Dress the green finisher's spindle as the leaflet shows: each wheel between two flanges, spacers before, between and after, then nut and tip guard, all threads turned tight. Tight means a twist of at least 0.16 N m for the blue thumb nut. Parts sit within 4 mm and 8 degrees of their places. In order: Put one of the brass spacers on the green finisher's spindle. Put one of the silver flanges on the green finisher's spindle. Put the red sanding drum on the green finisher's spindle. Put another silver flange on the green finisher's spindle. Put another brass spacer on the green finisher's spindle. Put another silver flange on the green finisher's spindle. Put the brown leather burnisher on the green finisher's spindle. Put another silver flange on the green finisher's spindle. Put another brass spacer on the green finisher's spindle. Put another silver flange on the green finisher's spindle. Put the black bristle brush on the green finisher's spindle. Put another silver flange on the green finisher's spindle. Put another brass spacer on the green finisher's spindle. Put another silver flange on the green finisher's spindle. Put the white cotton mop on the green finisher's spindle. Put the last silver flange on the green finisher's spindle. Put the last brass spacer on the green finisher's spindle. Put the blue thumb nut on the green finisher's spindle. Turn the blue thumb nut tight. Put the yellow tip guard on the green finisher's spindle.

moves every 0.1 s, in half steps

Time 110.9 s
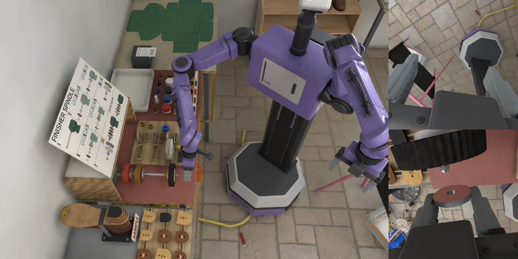C555 R481811414490597476505525597047e479746511 L605715361501600500427500568094e606668445

hold
hold
hold
hold
R500502500
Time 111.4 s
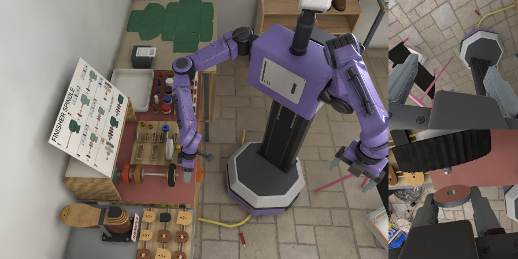C555 R481812414490596475506526597047e479747510 L605714362500600500427500568094e606668445

hold
R500502500
hold
hold
R480502502500498506500
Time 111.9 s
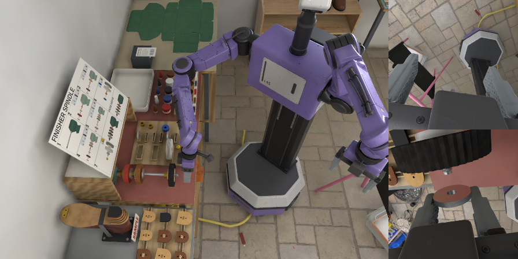C555 R481812414490596475506525597047e479747510 L605714362500600500427500568094e606668445

R462502504499498513500
R452500505
R453500503500500508500
R453500503
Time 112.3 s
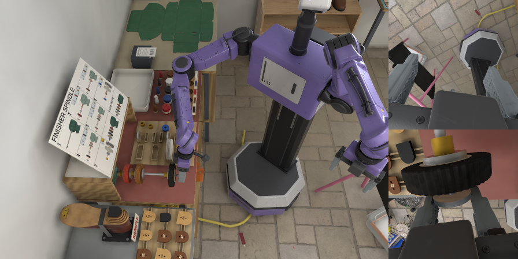C555 R474812414485596475503526597047e479746511 L605714362500600500427500568094e606668445

R451502501
R449502502
R449502504
R461502503
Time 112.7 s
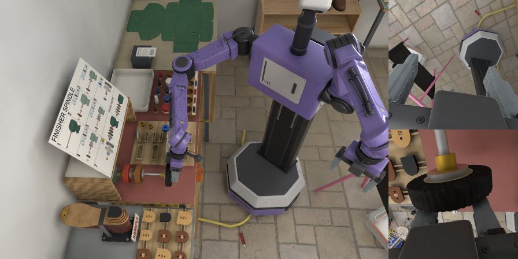C555 R466812414484596475503526597047e479746511 L605714362500600500427500568094e606668445

hold
hold
hold
hold
R475502501500500494500
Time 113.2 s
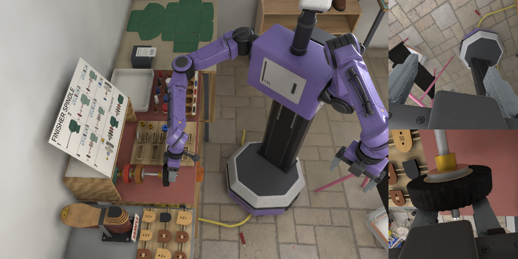C555 R465812415484596475503526597047e479746511 L605714362500600500427500568094e606668445

R453500503499500488500
R426500504499500488500
R418500504
R426500504
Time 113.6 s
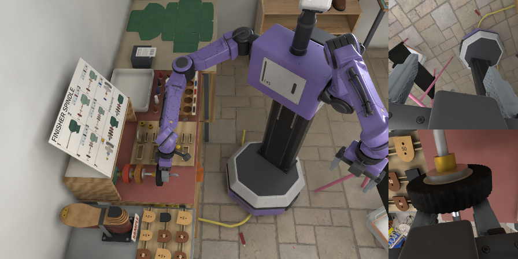C555 R456812415490596475505526596047e479746510 L605714362500600500427500568094e606668445

R445500503
R467500501
hold
hold
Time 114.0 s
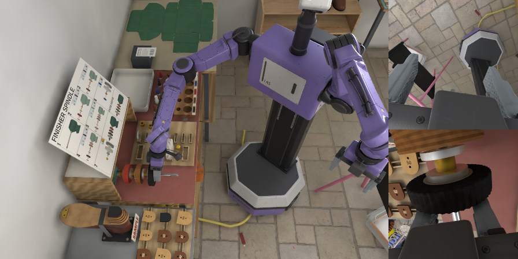C555 R449812415490596475505526596047e480746508 L605714361500600500427500568094e606668445

hold
hold
hold
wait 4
R500500500500500500510
